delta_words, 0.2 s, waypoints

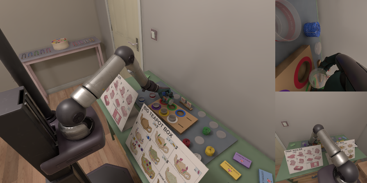R 187 757 820, 49 71 -50, 71 0 70, 43, tips 15 17 124, 23 75 126, 6 75 126, -10 40 61, -21 40 55. Base. Camera 816, -4 62 78, 100 7 0

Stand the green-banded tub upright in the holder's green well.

R up 15 close 15t500514498i499493499m500494499r500500498l500500498 B500500500
